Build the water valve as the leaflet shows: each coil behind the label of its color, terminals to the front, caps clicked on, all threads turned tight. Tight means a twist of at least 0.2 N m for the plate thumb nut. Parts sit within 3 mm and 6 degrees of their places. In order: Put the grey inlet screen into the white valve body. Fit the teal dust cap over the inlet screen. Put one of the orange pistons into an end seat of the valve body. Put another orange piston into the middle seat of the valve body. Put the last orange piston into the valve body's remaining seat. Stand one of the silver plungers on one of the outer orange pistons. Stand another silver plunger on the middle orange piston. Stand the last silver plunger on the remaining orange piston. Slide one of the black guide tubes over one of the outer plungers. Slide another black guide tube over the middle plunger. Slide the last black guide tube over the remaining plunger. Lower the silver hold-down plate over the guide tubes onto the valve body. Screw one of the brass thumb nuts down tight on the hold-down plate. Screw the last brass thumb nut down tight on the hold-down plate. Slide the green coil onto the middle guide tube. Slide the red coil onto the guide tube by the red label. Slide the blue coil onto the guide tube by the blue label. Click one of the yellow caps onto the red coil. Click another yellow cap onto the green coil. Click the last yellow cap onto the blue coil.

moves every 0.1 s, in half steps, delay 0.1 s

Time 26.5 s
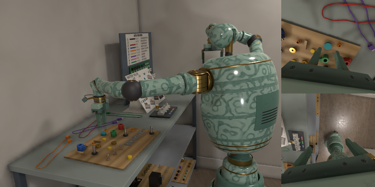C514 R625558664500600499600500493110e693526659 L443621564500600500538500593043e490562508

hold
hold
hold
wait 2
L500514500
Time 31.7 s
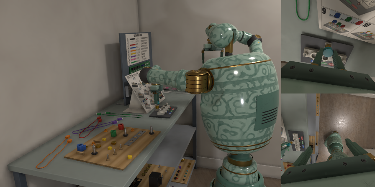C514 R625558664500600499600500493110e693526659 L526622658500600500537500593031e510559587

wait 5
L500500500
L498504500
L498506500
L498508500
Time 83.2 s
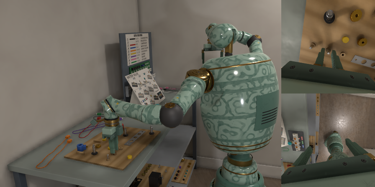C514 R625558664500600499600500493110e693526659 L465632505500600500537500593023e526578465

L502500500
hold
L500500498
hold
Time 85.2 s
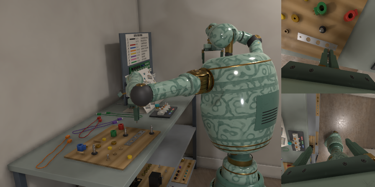C514 R625558664500600499600500493110e693526659 L493615563499600499537501593007e497562491

L553494612
L556494610
L556494610e478480626
L553494612
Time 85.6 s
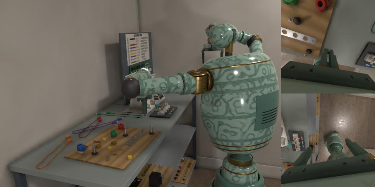C514 R625558664500600499600500493110e693526659 L504614586499600499537501593007e488560517

L553494612502502499500
L554494610
L554494610
L554494610
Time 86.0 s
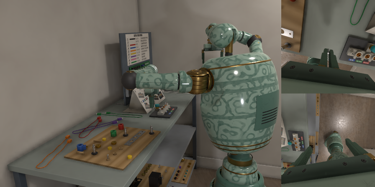C514 R625558664500600499600500493110e693526659 L516614610500600499538501593007e487556544

L556494610
L556494610
L554498610
L549506602
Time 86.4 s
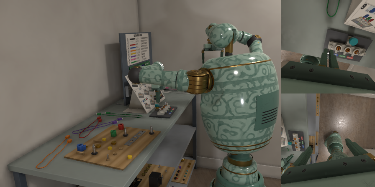C514 R625558664500600499600500493110e693526659 L528613634500600499538501593007e497554570

L542518588
L528532556
L510542525
L501534506
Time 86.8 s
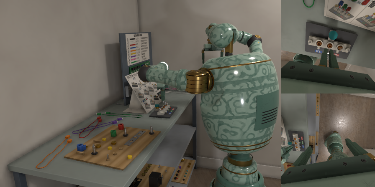C514 R625558664500600499600500493110e693526659 L537617652500600499538501593007e509557586

L498522500
L500510500
hold
hold
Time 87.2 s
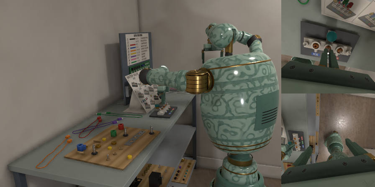C514 R625558664500600499600500493110e693526659 L537622653500600500538500593007e509560587

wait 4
L500500498
L500504498
L500506498
L500508500
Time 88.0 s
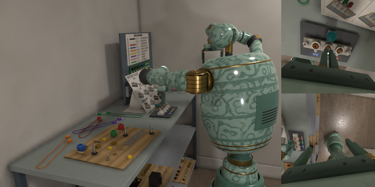C514 R625558664500600499600500493110e693526659 L537623653499600500538500593007e509561587

L500508500
L500510498
L500508498
L500506498
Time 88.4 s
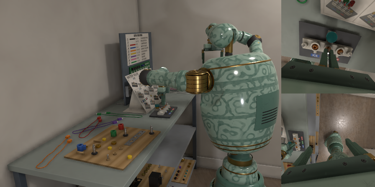C514 R625558664500600499600500493110e693526659 L537625653499600500538500593007e509562587

hold
hold
L500500500
hold
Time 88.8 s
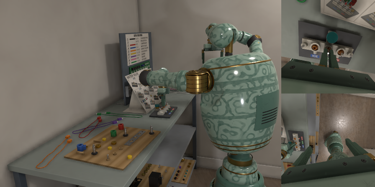C514 R625558664500600499600500493110e693526659 L537626653499600500538500593007e509562587

hold
L500500498500498500510
L500498498
hold
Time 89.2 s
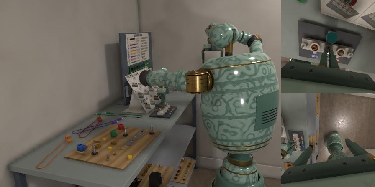C514 R625558664500600499600500493110e693526659 L537626653499600500537500593017e509562587

L500498500
hold
hold
L500480498
L498460491
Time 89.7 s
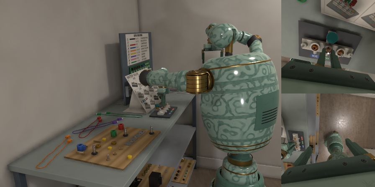C514 R625558664500600499600500493110e693526659 L537625653499600500537500593017e509562587

L481454458
L462462419500502500506
L449478395e432492407
L447492388
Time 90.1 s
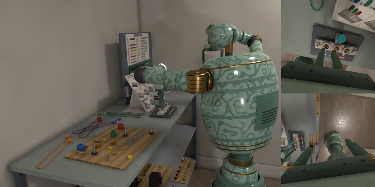C514 R625558664499600499600500493110e693526659 L531617641499600501538499593023e502557578

L445498388
L445498386
L446500384
L446500384
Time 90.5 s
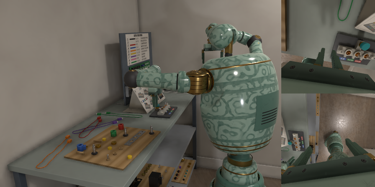C514 R625558664499600499600500493110e693526659 L519616617500600501538499593023e490557554

L445500386
L445500386
L446500384
L446498384
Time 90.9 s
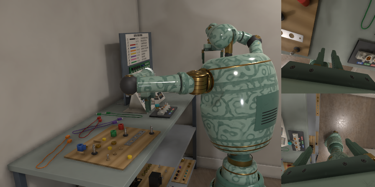C514 R625558664500600499600500493110e693527659 L507616593500600501538499593023e486559526

L445498386498500501500
L445500386
L445500386
L446500384
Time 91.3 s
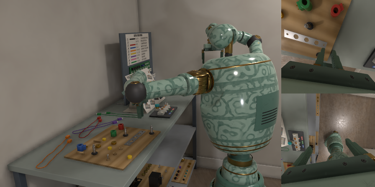C514 R625558664500600499600500493110e693527659 L495616568500600501538499593023e493562498

L446500384
L445498386e567512419
L445498386e566518432
L446500384e560518447
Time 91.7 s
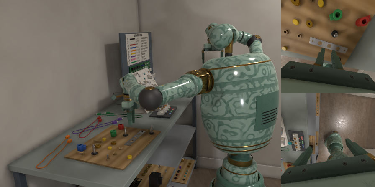C514 R625558664500600499600500493110e693526659 L483615544500600501538499593023e507564478

L446500384e556518456
L446500384498498501500e547516466
L445500386e539518474
L445500386e531516481
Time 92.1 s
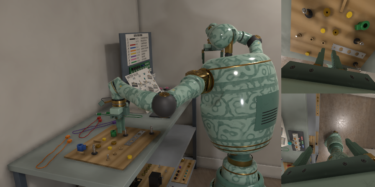C514 R625558664500600499600500493110e693526659 L471615519500600501537499593023e520568467

L449502389e521516489
L453504398e511520497
L463514421
L474522446
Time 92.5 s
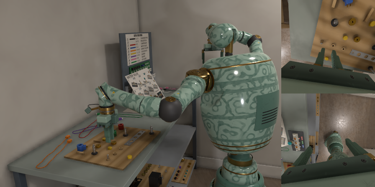C514 R625558664500600499600500493110e693526659 L461616497501600501537499593023e524572465

L486524472
L496520491
L499512498
hold
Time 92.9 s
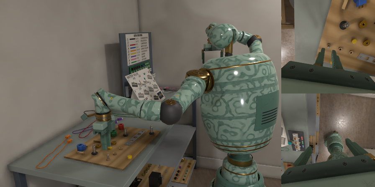C514 R625558664500600499600500493110e693526659 L458621492500600500537500593023e525575465

hold
hold
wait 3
L502516500
L503534503
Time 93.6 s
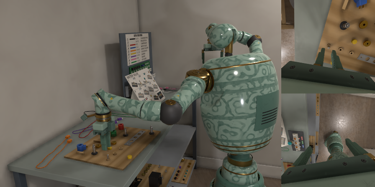C514 R625558664500600499600500493110e693526659 L458622492500600500537500593023e525575465

L503542503e508526502
L502538500e507530504
L500528500e503518503
L500516500
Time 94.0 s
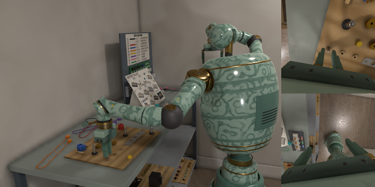C514 R625558664500600499600500493110e693526659 L459630492500600500537500593023e526580466

L500508500
hold
hold
L502498499500500500477
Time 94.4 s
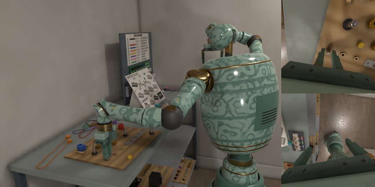C514 R625558664500600499600500493110e693526659 L459632492500600500537500593023e526581466

hold
L500500500
hold
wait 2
L500480498
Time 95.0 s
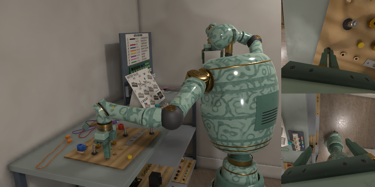C514 R625558664500600499600500493110e693526659 L459632493500600500537500593007e526581466

L503458503
L514436526e499472494
L528426554
L540448582
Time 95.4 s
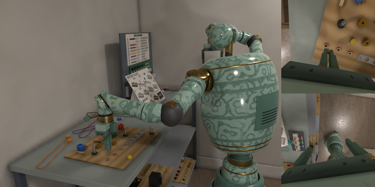C514 R625558664500600499600500493110e693526659 L461622496499600500537500593007e526577465

L549478602e485472504
L553492612e474484514
L555496612e469482517
L557496613502502499500e461480524
